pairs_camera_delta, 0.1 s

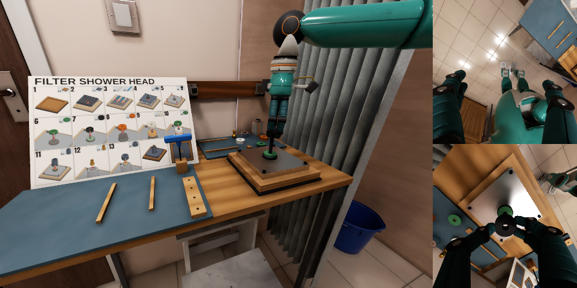R 161 -40 437, -2 93 37, -27 35 -90, 28, tips 0 -23 145, 12 23 147, -12 21 146. L -298 -94 -136, 5 90 42, 59 -37 72, 126, tips 0 75 145, 12 -74 147, -12 -74 147. Base. Head -52 22. Camera 251, 0 -93 -37

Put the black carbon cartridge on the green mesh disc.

R: position x=+0 y=+4 z=+1 grip=-15 thumb thumb_x=+0 thumb_y=+9 thumb_z=-2 index index_x=+0 index_y=-7 index_z=-2 middle middle_x=+0 middle_y=-5 middle_z=-1 | L: position x=+0 y=+0 z=+0 | base forward=+0 left=+0 turn_left=+0.0
